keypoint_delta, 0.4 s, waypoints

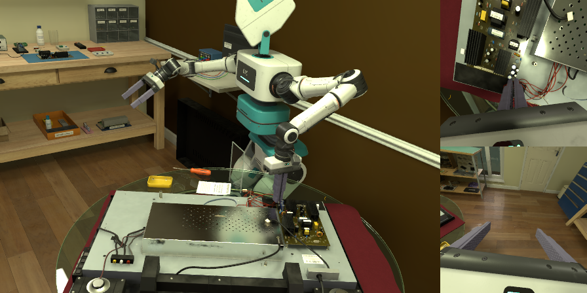R -379 622 1803, -72 57 -39, -47 0 88, 128. L 260 781 1280, 0 100 1, -90 0 -44, 5. Base. Camera 888, 3 42 91, 100 -6 0

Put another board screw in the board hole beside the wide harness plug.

R500500500 L500508500504500502496500498 B500500500
